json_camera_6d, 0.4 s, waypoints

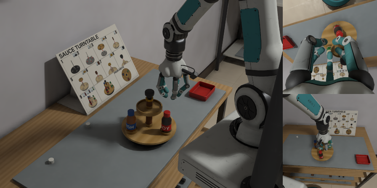R 116 -5 1317, 0 84 55, -98 -10 15, 33, tips 0 -24 146, 23 -7 146, 14 20 147, -14 20 147, -23 -7 146. Base. Camera 931, 0 -84 -55
{"arm": {"position": [0.116, -0.005, 1.317], "rotation": [-0.186, 0.538, -0.822, -0.983, -0.103, 0.155], "gripper": 0.033, "thumb": [0.000, -0.024, 0.146], "index": [0.023, -0.007, 0.146], "middle": [0.014, 0.020, 0.147], "ring": [-0.014, 0.020, 0.147], "little": [-0.023, -0.007, 0.146]}, "base": [0.000, 0.000, 0.000]}

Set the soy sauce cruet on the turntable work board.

{"arm": {"position": [0.097, 0.016, 1.304], "rotation": [-0.456, 0.486, -0.745, -0.890, -0.255, 0.379], "gripper": 0.033, "thumb": [0.000, -0.025, 0.146], "index": [0.024, -0.007, 0.146], "middle": [0.014, 0.020, 0.147], "ring": [-0.014, 0.020, 0.147], "little": [-0.024, -0.007, 0.146]}, "base": [0.000, 0.000, 0.000]}
